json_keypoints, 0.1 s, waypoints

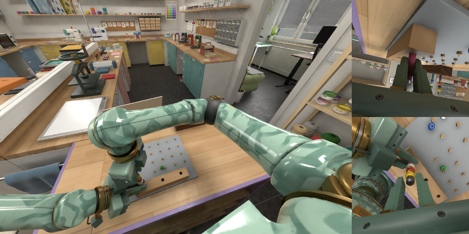R 344 8 164, 0 0 -100, 87 -50 0, 21. L 345 8 63, 14 -81 -57, 99 17 0, 10. Base. Head -25 41. Camera 136 -36 551, 69 -32 -65, -43 -90 0
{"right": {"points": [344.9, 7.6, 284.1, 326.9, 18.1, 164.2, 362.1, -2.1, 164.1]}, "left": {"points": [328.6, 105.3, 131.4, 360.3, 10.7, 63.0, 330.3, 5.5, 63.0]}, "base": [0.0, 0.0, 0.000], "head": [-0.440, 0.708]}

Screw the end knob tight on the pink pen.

{"right": {"points": [345.6, 7.4, 283.7, 324.7, 6.1, 163.8, 365.2, 9.1, 163.6]}, "left": {"points": [327.3, 105.3, 130.5, 355.1, 9.8, 62.7, 335.0, 6.2, 62.6]}, "base": [0.2, 0.7, 0.000], "head": [-0.435, 0.708]}
